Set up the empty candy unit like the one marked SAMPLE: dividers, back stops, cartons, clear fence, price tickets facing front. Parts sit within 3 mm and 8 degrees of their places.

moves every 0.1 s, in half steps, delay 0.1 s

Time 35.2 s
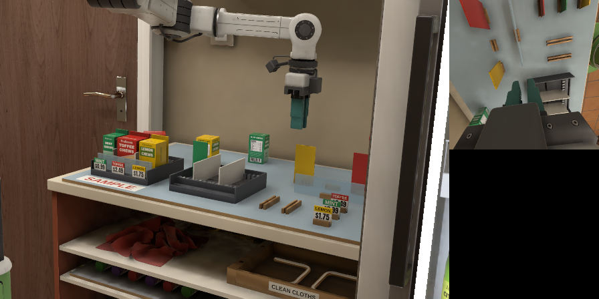C513 R553568604499600500451500413015e476504623

R604498499
R605498501e596486459
R606500505
R601506507
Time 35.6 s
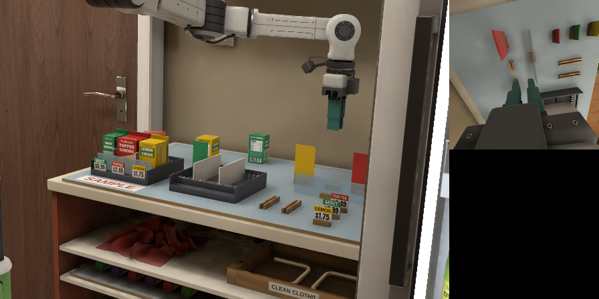C513 R575567603499600500451500413015e496503614

R579526509
R554544507
R528546507
R508534503
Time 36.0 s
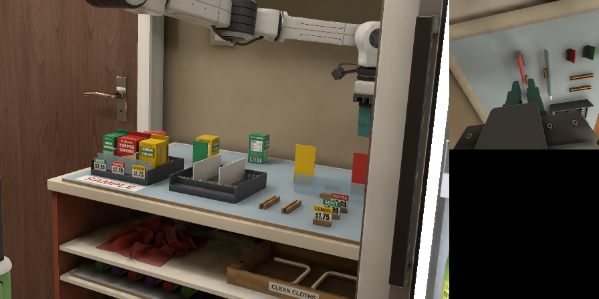C513 R590574604499600500452499413015e509506604

R501518502
hold
hold
hold
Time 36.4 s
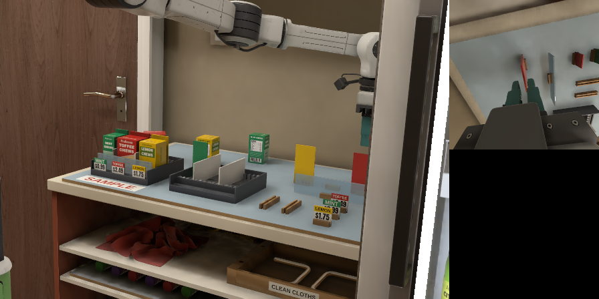C513 R590577605500600500451500413015e509507603

hold
hold
R498498501
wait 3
R500514500
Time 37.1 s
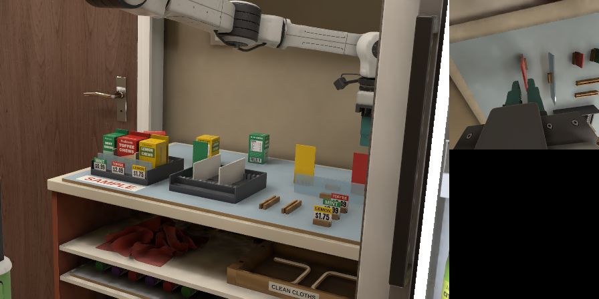C513 R590577605500600500451500413015e508507604

R500530500
R499542498
R498542501
R497534499500502500500
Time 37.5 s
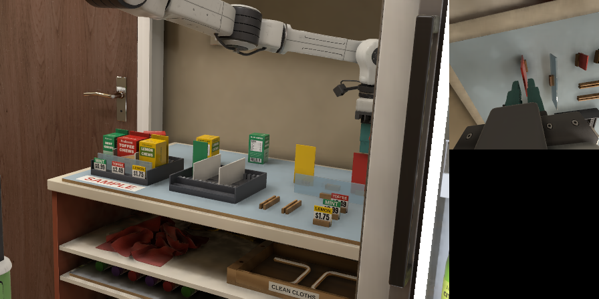C513 R590583605500600500452500413015e509511602

R500520500
R500508500
hold
R500500500
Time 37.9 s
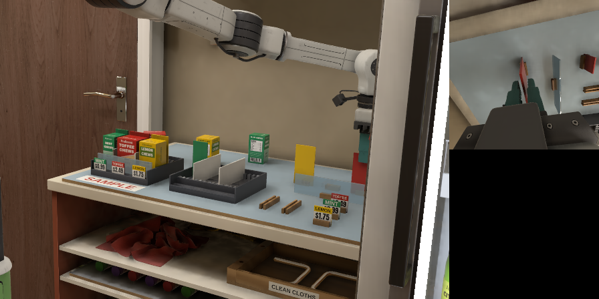C513 R590588605500600500451500413015e509512601

R500500500500500500484
hold
hold
hold
hold
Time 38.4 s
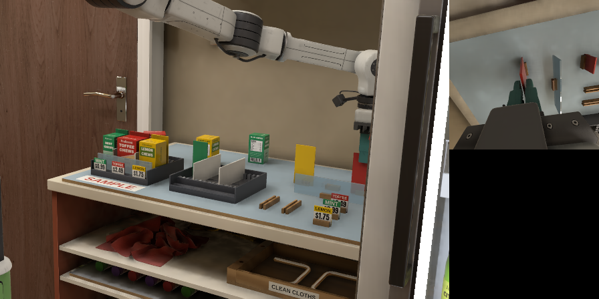C513 R590588605500600500451500413004e509512601

hold
hold
hold
R500480500e495484507
R497458499e493476514
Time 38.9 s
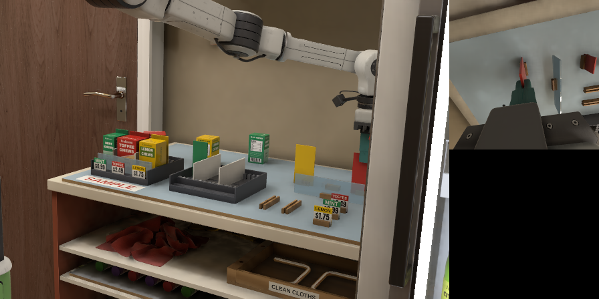C513 R590587605500600500451500413003e509512601

R489430501e480462527
R476414500e465458539
R448416503e447462552
R425434505e424474559
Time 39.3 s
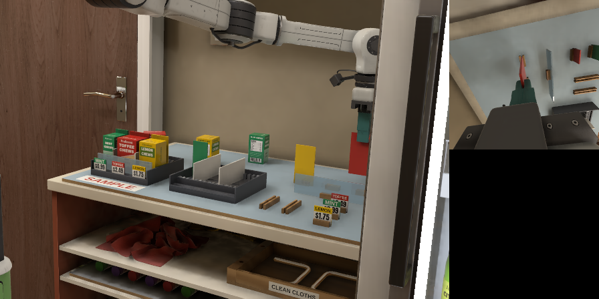C513 R585571605500600501451501413003e502504609

R406458507e410486558
R396476505e403496553
R392490505e400502546
R391498508e401504538
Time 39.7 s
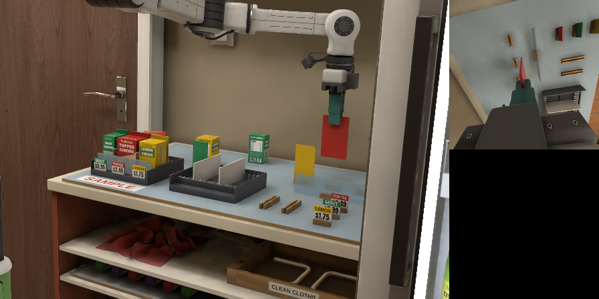C513 R564564607500600501451501413003e482502621

R393500507e397506531
R393500507e397506525
R392498505e396504519
R390500506e393502513
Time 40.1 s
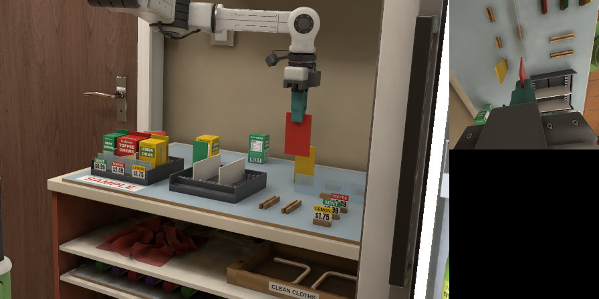C513 R541564608500600501451501413003e461503626

R391498508e393500507
R391498508e394500500
R393498507e393498494
R394500506e394498486
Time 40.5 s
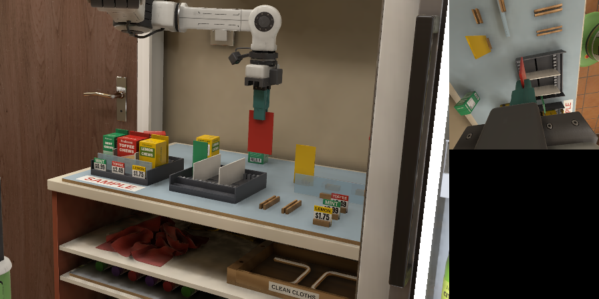C513 R519564610500600501451501413003e438503627

R401502507e400498481
R414504506e410498479
R444510504
R474516501
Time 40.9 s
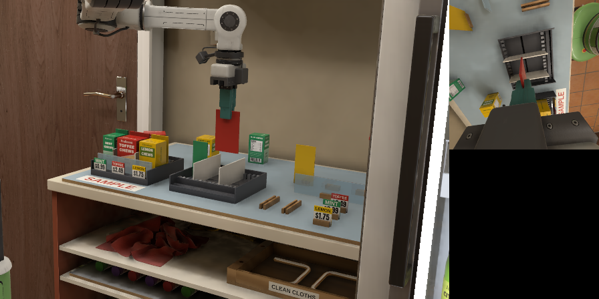C513 R501565611500600501451501413003e420503623

R493514499
hold
hold
hold
R500504500500498500500
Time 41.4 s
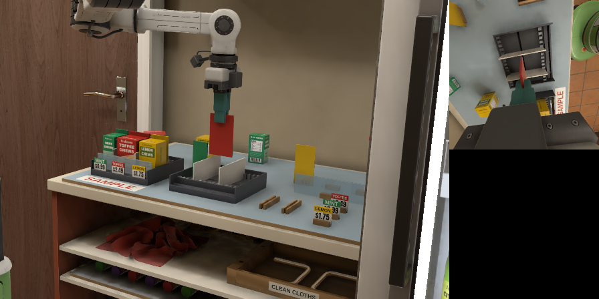C513 R500567611500600500451500413003e419504622

R500512500
R500524500
R500532500
R500538500
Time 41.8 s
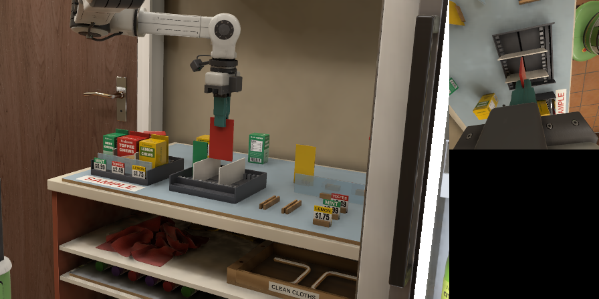C513 R500571611500600500452500413003e419506622

R500540500
R500540500
R500540500
R500536500
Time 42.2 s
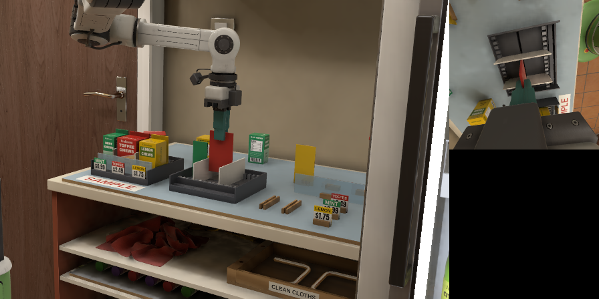C513 R500580611500600500452500413003e419511620

R500530500
R501522497
R499518498
R500512500e500500500
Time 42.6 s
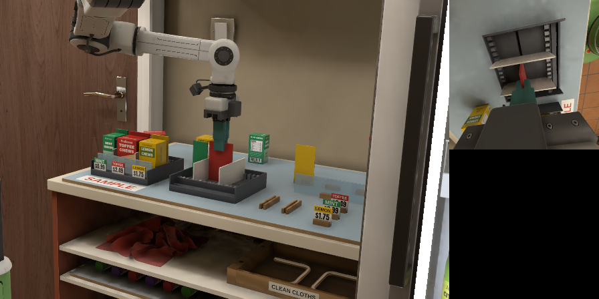C513 R500586611500600500452500413003e419515619

hold
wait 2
R500500500500500500510
R500500500500500500506
hold
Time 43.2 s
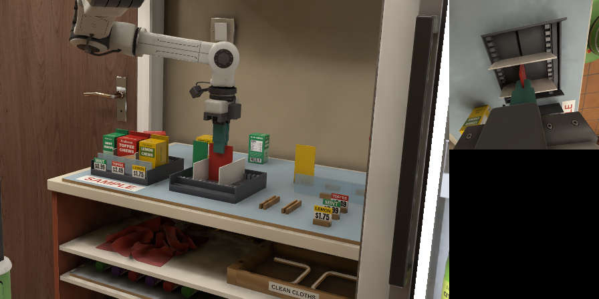C513 R500586611500600500452500413003e419514620

hold
hold
hold
hold
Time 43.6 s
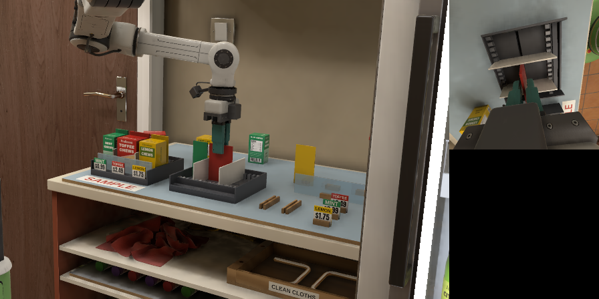C513 R500586611500600500452500413007e419514620

hold
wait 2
R499484498500500500508
R500464500
R500440500
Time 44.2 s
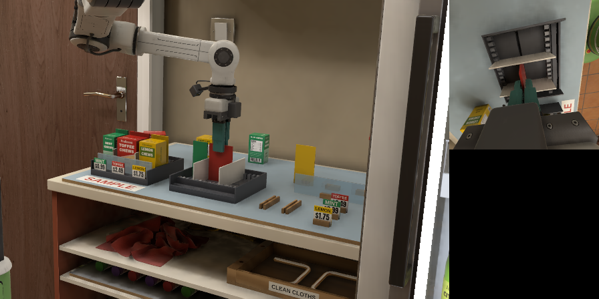C513 R500583611500600500452500413007e419512620

R507426501
R532430507
R560448514
R582468519e581480526
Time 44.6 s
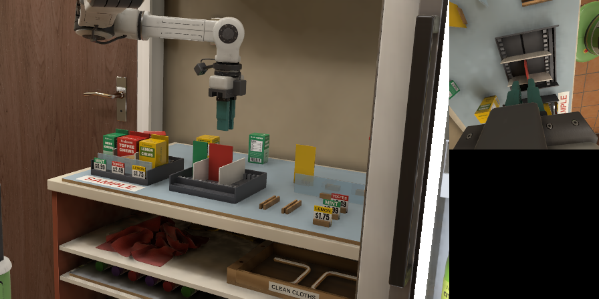C513 R507569612500600500452500413015e425506623

R594482521e593484522
R600492523
R600498523
R600502523
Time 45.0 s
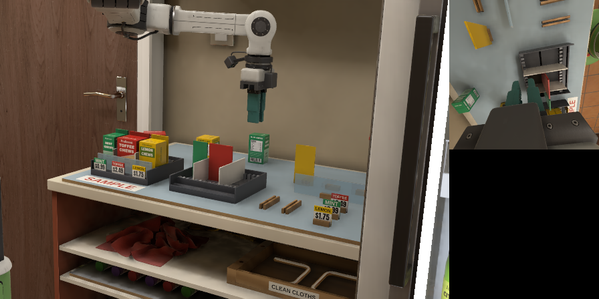C513 R527567617499600500452500413015e445504627

R601502525
R600508523
R595516523e589502486
R578532520e575506484
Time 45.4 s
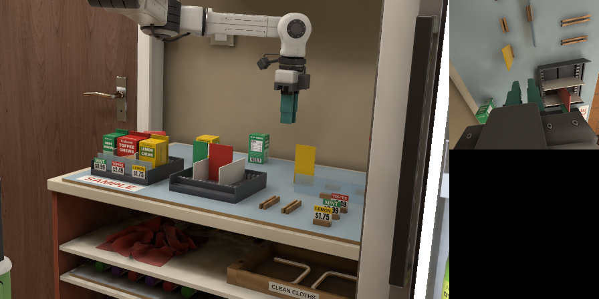C513 R548569622499600499452499412015e466505625

R559542516
R530542508
R511530504
R498516501501500497500
